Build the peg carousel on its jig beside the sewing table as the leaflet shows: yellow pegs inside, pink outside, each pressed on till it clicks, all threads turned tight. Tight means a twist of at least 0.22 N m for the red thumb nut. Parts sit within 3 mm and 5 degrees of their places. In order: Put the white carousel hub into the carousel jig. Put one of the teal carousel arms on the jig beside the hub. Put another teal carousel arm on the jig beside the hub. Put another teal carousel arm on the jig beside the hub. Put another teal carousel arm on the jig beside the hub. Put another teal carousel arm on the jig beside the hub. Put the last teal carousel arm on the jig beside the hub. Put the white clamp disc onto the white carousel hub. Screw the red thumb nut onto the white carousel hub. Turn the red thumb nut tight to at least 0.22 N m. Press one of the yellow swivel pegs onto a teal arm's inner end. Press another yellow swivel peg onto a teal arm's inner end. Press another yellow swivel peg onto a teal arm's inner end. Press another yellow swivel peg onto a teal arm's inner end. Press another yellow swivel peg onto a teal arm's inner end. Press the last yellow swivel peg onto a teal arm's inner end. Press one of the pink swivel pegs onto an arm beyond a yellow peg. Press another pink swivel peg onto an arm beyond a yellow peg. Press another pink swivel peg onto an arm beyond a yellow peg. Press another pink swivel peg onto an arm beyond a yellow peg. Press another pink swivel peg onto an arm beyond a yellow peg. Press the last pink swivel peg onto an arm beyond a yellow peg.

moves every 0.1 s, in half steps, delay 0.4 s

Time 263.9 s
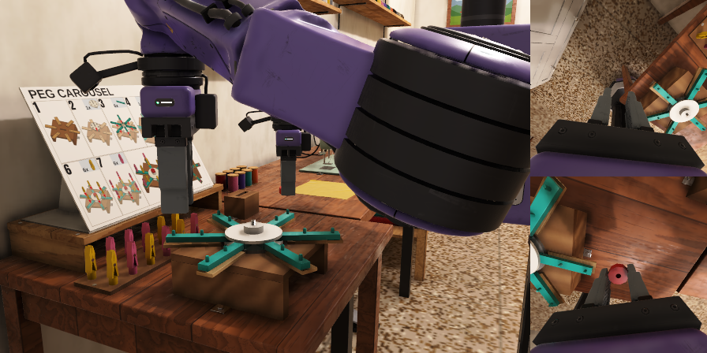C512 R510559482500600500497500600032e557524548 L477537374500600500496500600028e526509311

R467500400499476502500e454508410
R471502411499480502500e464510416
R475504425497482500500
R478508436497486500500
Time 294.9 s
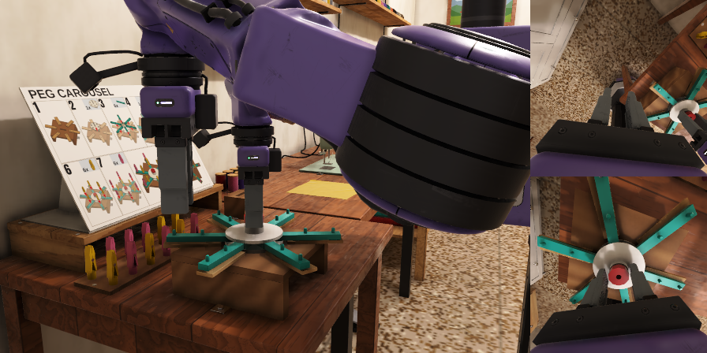C512 R495562437500600499485501599041e532520512 L477537374500600500496500600028e526508311

R500500500499362502500
R500500500502386501500
R500500500502430501500
hold
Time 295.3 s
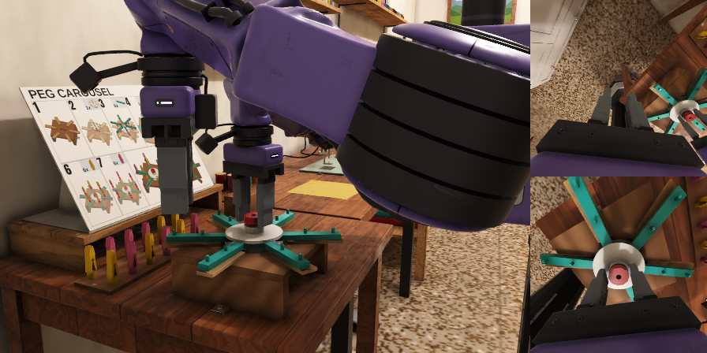C512 R495562437501600500424501565041e533528509 L477537374500600500496500600028e526508311

R500500500500492500500
hold
hold
R502500501500500500460
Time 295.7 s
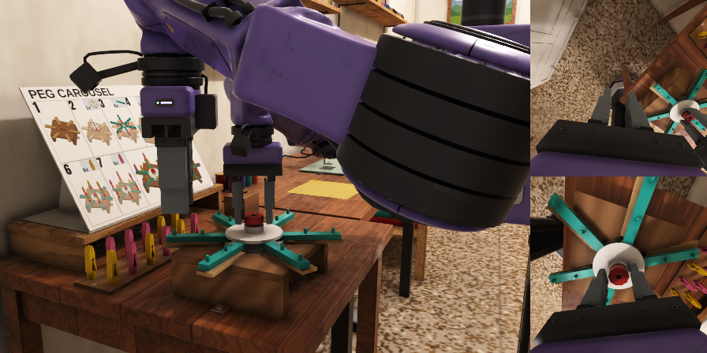C512 R495562437500600500400500493041e535533507 L477537374500600500496500600028e526508311

hold
hold
hold
R500500500500508500500
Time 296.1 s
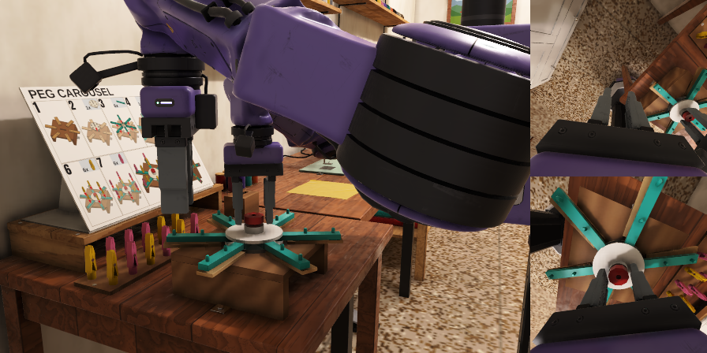C512 R495562437500600500401500490041e535533507 L477537374500600500496500600028e526508311

R500500500500546500500
R500500500500588500500
R500502500500620500500e490458521
R500502500500634500500
R500504500500638500500e493460518
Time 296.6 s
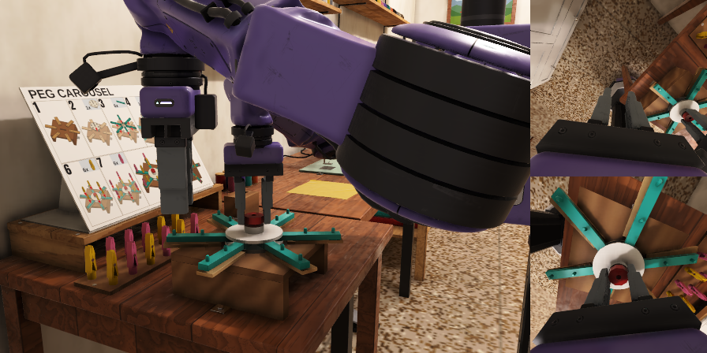C512 R495562437500600500400500490032e535533507 L477537374500600500496500600028e526508311

R500504500500638500500
R500504500500638500500e494456513
R500504503500638500500
R500504503500638500500e495456509
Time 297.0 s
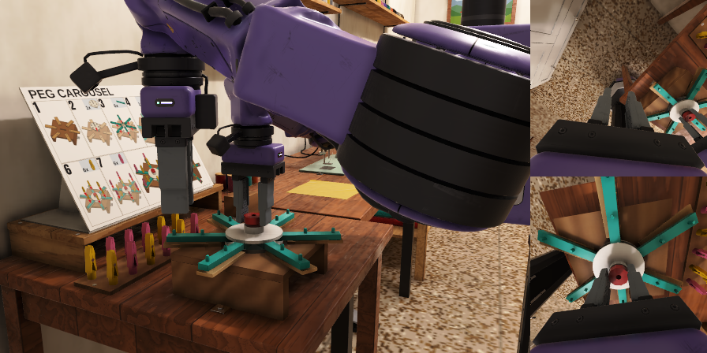C512 R495562437500600500412500548033e533526510 L477537374500600500496500600028e526508311

R500504503500638500500
R500504503500638500500e498458506
R500504503498638499500
R502504501498638499500e497454503
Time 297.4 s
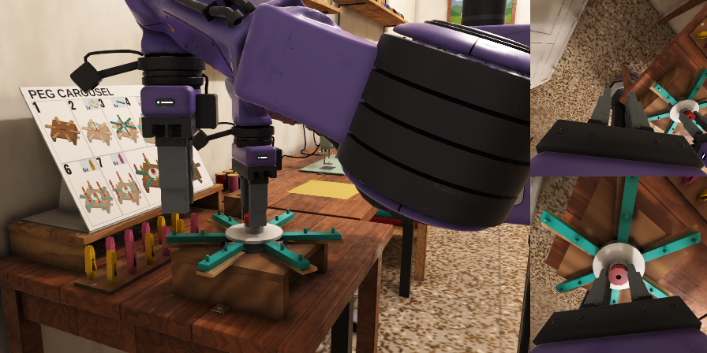C512 R495562437500600500474500597033e532518512 L477537374500600500496500600028e526508311

R502504501498638499500
R502504501501638498500e501450498
R502504501501638498500
R502504501501638498500e504450495
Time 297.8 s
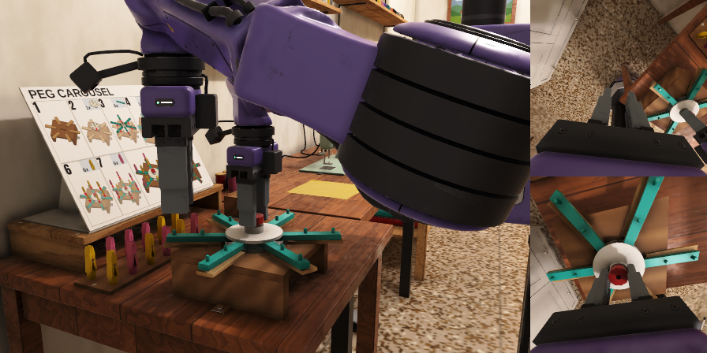C512 R495562437500600500552501585033e531510514 L477537374500600500496500600028e526508311

R502504501501640498500e504454493
R502504501501640498500
R502504501500638497500e506448487
R502504501498638499500e507448485
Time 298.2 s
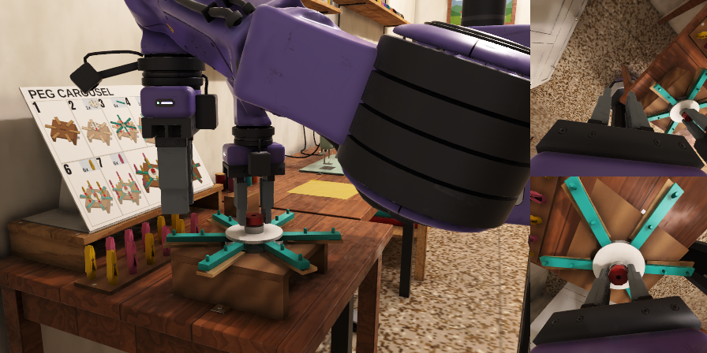C512 R495562437500600500598501521033e531501513 L477537374500600500496500600028e526508311

R502504501498638499500
R502504501501638498500e510448477
R502502501501640498500
R502502501501640498500e512448471
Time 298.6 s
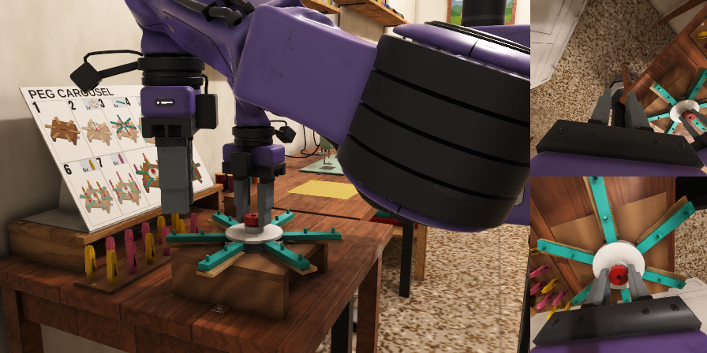C512 R495562437500600500582500443033e532492512 L477537374500600500496500600028e526508311

R502502501500634500500
R500502500500596500500
hold
hold
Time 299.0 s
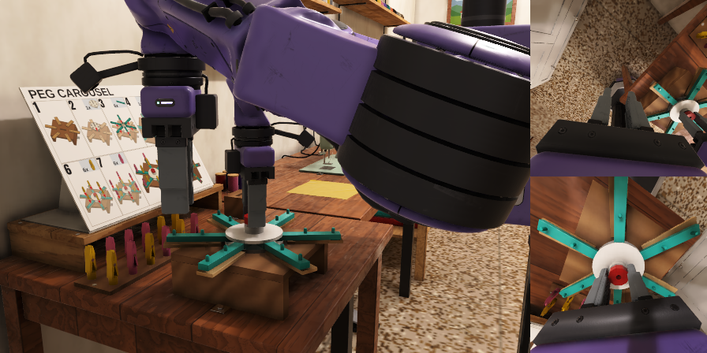C512 R495562437500600500516500401032e534482508 L477537374500600500496500600028e526508311

hold
hold
R502500501500496500500
R502498501500490500500
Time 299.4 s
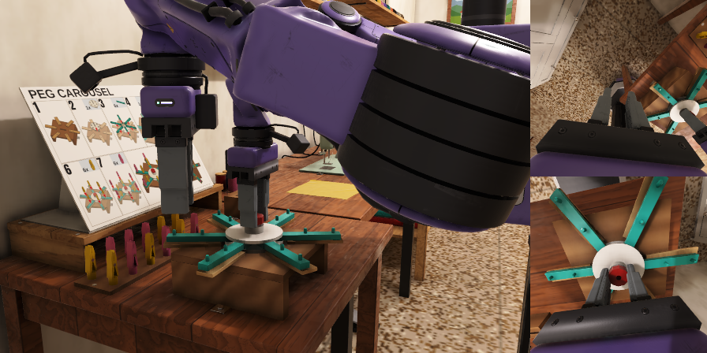C512 R496562437500600500457500410030e536475504 L477537374500600500496500600028e526508311

hold
R499498502500494500513
Re497508503
hold
hold
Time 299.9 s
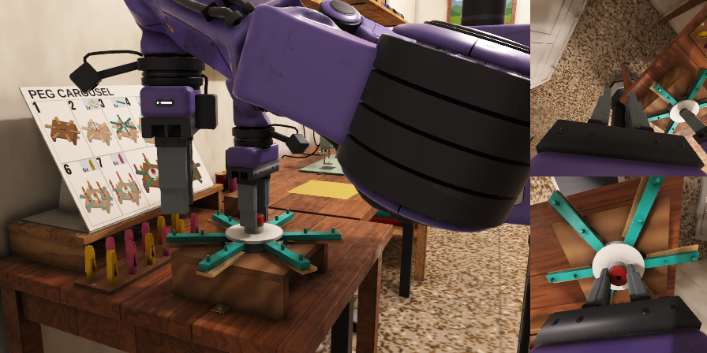C512 R496562437500600500457500410030e536475504 L477537374500600500496500600028e526508311

R501498498
R501480498
R500462503500496500500
R490452515502486501500
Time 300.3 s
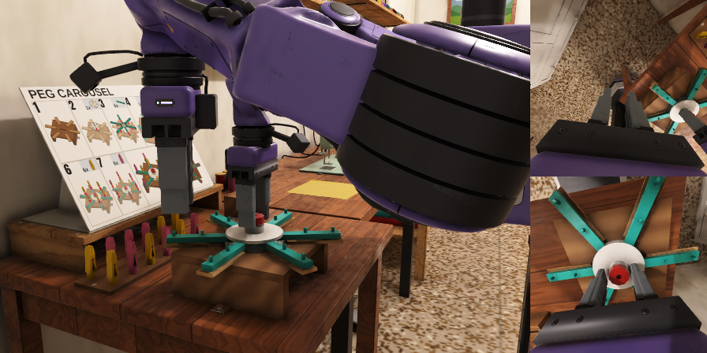C512 R495562437500600500460500408043e536476505 L477537374500600500496500600028e526508311

R477454530502472504500
R463462542503462505500e505506536
R455468551502456507481
R450476557502454507500
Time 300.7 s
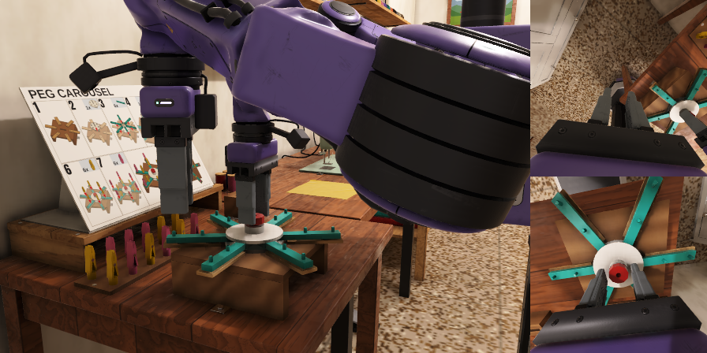C512 R496559437500600500460500408043e536475505 L477537374500600500496500600028e526508311

R448480560502454507500
R448486560501454508500
R448490560501454508500e503530542
R448498560499454507500e502540544
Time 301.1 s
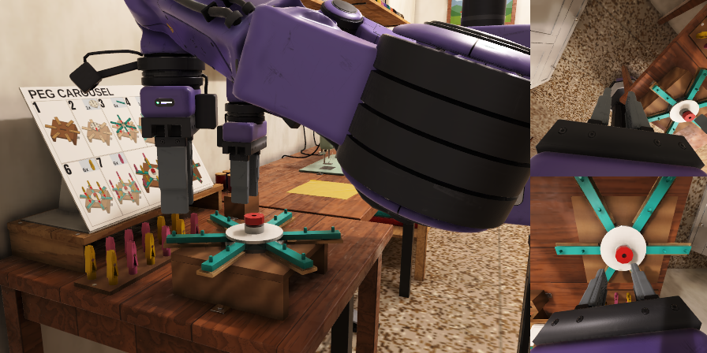C512 R490552443497600501478500402038e537475510 L477537374500600500496500600028e526508311

R448506560499454507500e500544540
R449516559499454507500e501544538
R450522557499454507500e501548535
R452526556498454509500
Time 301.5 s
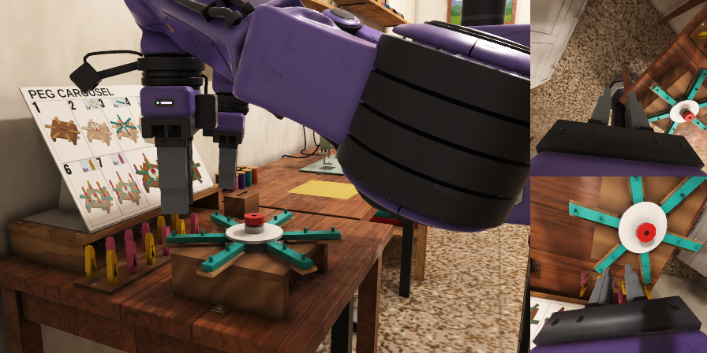C512 R482549453493600499506500400024e538478517 L477537374500600500496500600028e526508311

R453528554498454509500
R453530554496454507500
R454532553496454507500
R454534553496454507500
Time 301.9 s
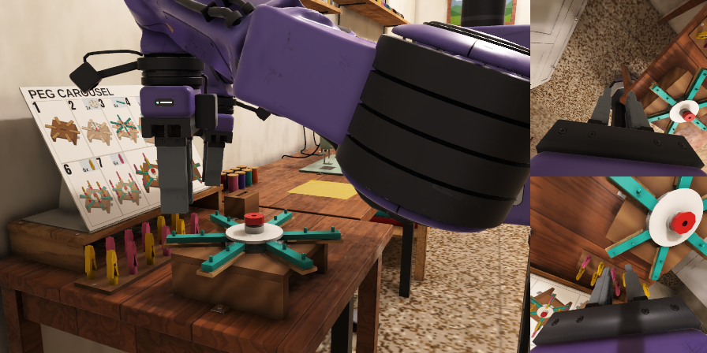C512 R473551463489599496533500405024e538486524 L477537374500600500496500600028e526508311

R454536553496454507500e499556513
R454536553495454506500
R455536551495454506500
R455538551495454506500
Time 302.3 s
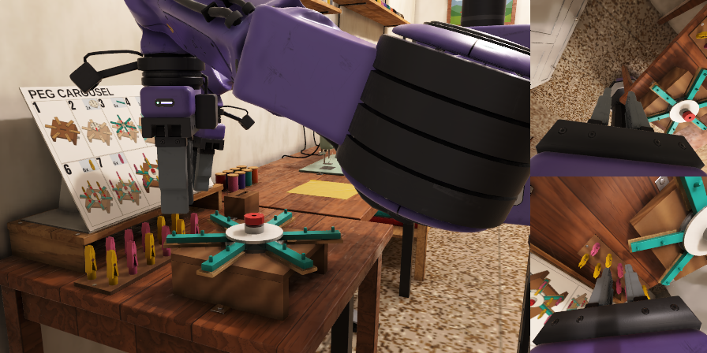C512 R465556473487599491557500418024e539494528 L477537374500600500496500600028e526508311

R459538547495456506500
R466538539496466505500
R472534532497476503500
R483524520499486502500
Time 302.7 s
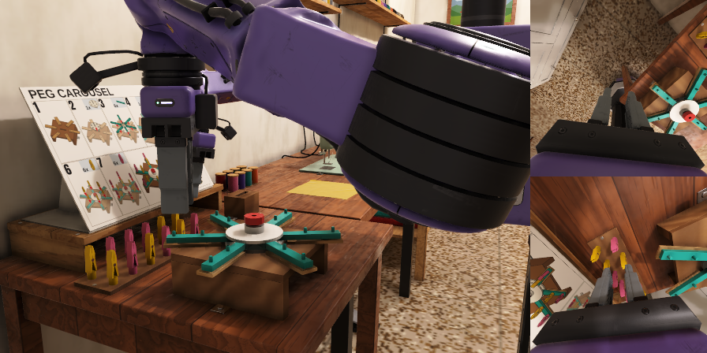C512 R457562482487598484577500436024e538503529 L477537374500600500496500600028e526508311

R492512509499494502500
hold
hold
hold
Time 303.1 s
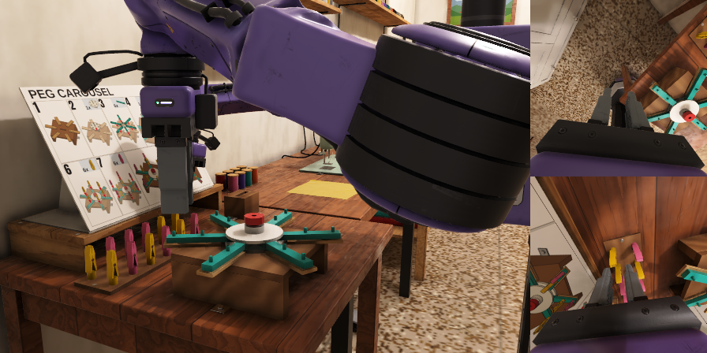C512 R451568488489597479588500453024e536509526 L477537374500600500496500600028e526508311

R500514500
R500528500
R501536498
R500532497
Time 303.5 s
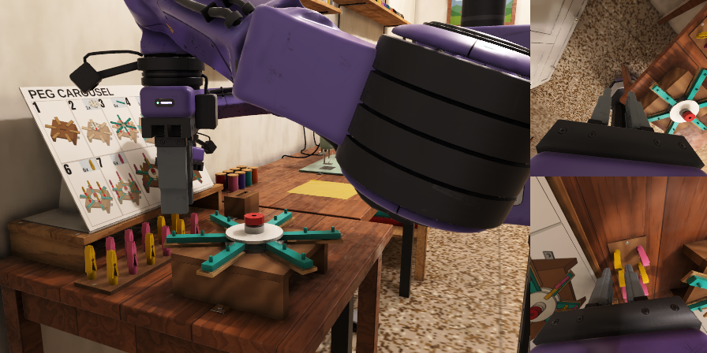C512 R450570490489597478590500457024e536510526 L477537374500600500496500600028e526508311

R500522500
R500512500500500500476
hold
R500504500
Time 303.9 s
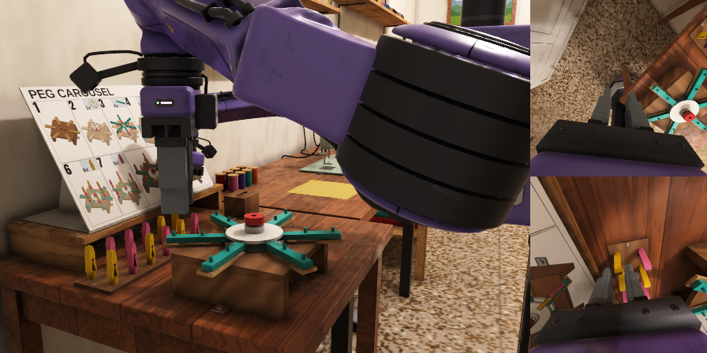C512 R450573490489597478590500457024e536512525 L477537374500600500496500600028e526508311

hold
R500502500
R500494500e502506501
R500484500
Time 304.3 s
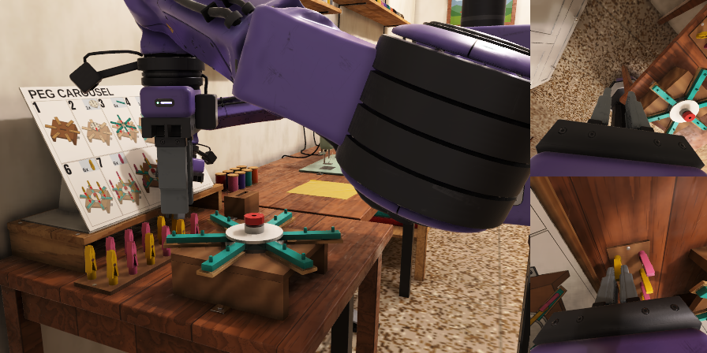C512 R450576490489597478590500457011e536513525 L477537374500600500496500600028e526508311

R500464500
R501444498500498500500
R512428486500490500500
R522418474500480500500
R537410458500472500500e507458514
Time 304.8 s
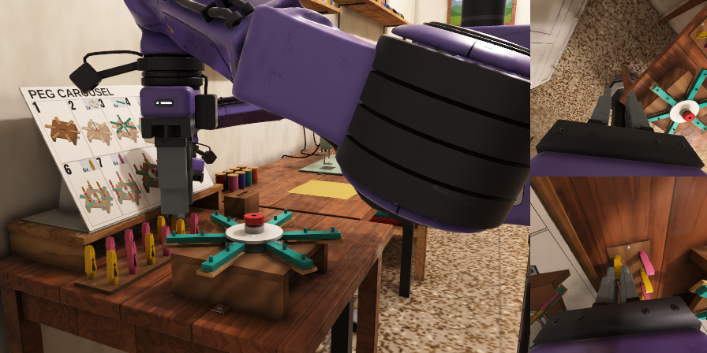C512 R450576490489597478590500457011e536513525 L477537374500600500496500600028e526508311

R546402447500468500500e508458512
R553402435501464498500e508460507
R559404429501462498500e504458501
R567416420500462497500e503458497
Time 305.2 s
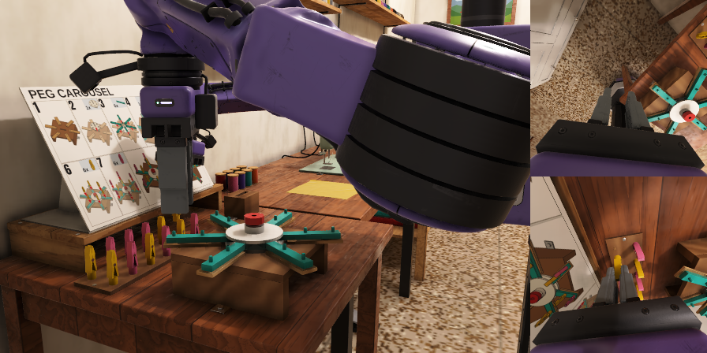C512 R451565488490597478592501461011e536508526 L477537374500600500496500600028e526508311

R572430414498462499500e501466496
R578450406498462499500e500476494
R582464402498462499500e496482489
R585480399500462497500e495490485
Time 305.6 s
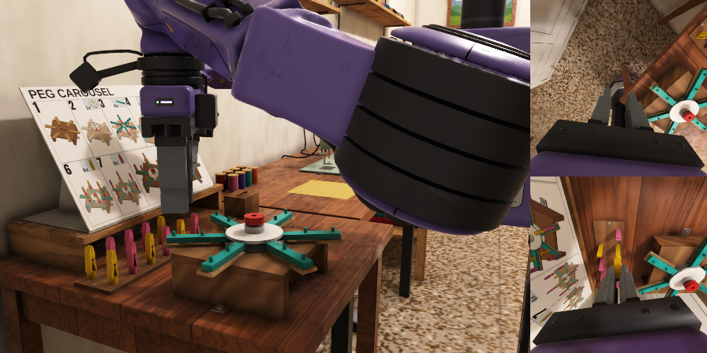C512 R459549478494597477598501480011e538501528 L477537374500600500496500600028e526508311

R586492397501462498500e491494479
R586500397500462500500e487496473
R585506399500462500500e485500468
R584514400498464499500e483504464
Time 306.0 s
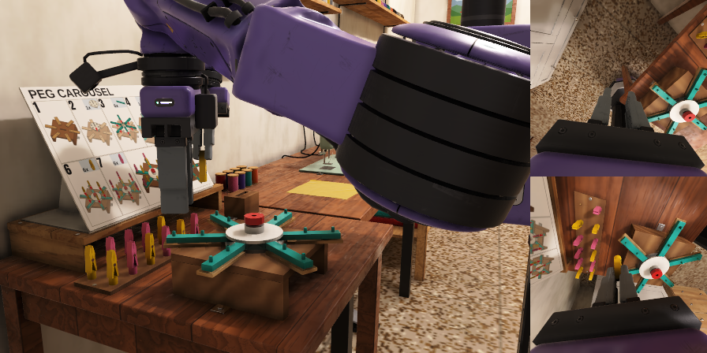C512 R472539463499597476600501502011e538496527 L477537374500600500496500600028e526508311

R580522405498466499500e482510460
R573530413498468499500e480518456
R565534422500470500500
R556538432500472500500
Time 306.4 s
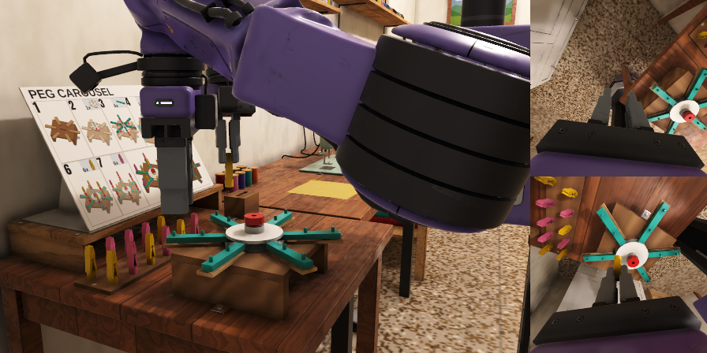C512 R484538448504597477598501521011e536495523 L477537374500600500496500600028e526508311

R548538444500476500500
R541536453500480500500
R533534462500484500500
R525532471500488500500e493528481
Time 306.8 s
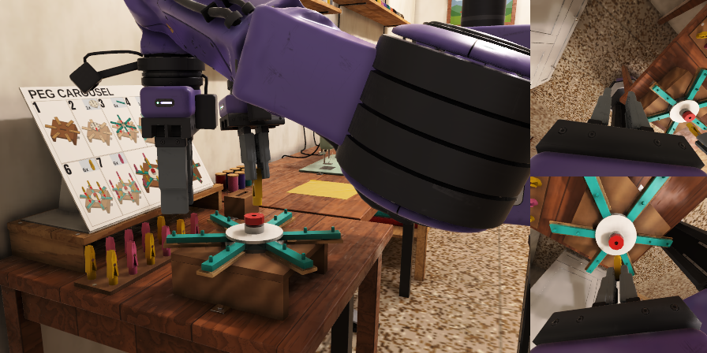C512 R499542430510597478591500542011e533497516 L477537374500600500496500600028e526508311

R517528480e496522489
R509518489
hold
hold
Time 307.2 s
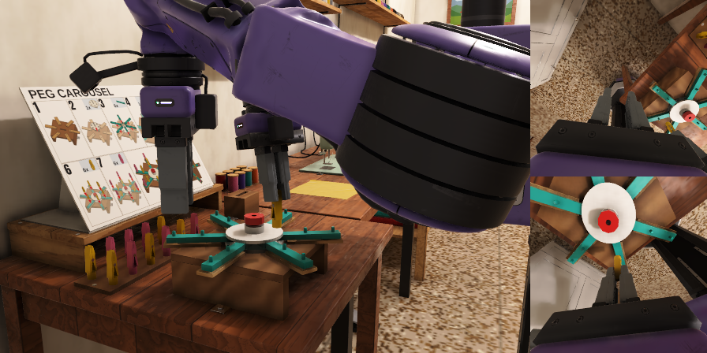C512 R506549421513597480585500553011e530500510 L477537374500600500496500600028e526508311

hold
R502504501497498500500
R502510501
R502514501
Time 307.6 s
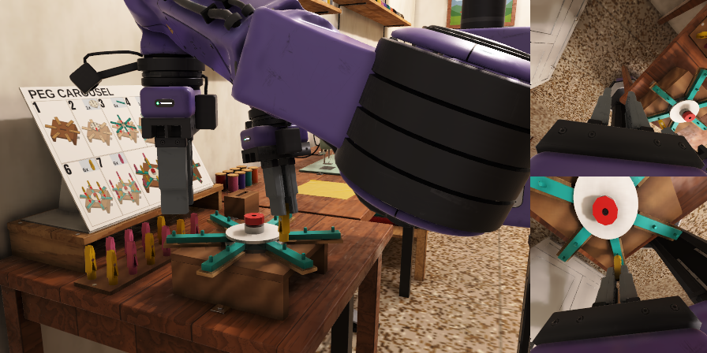C512 R508553419513597480583500556011e530502508 L477537374500600500496500600028e526509311

R502514501
R502516501
R502518501
R502520501
R500520500
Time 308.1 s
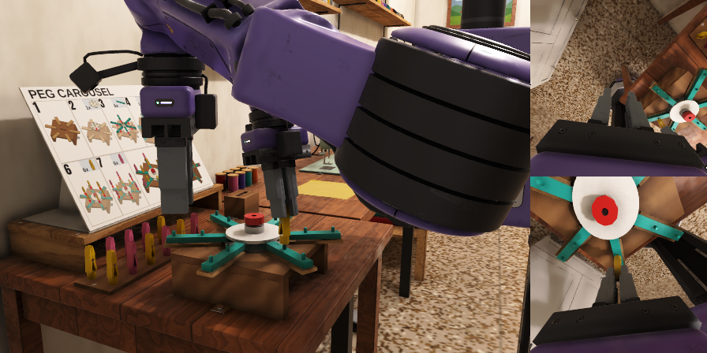C512 R508554419513597479583501556011e530504509 L477537374500600500496500600028e526509311

R500518500
hold
R502500501
R502492501
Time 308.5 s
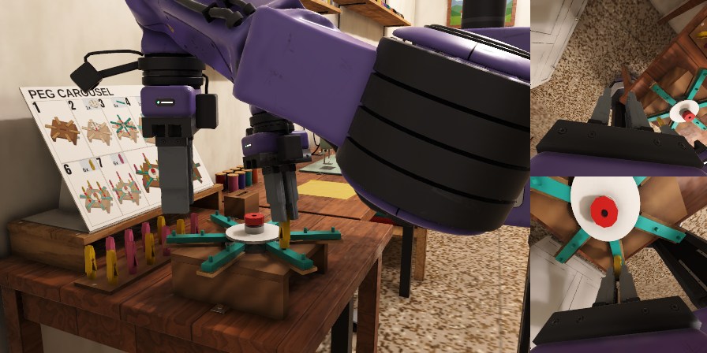C512 R508555419513597479583502556011e530504509 L477537374500600500496500600028e526509311

R502490501
R500490500
hold
hold
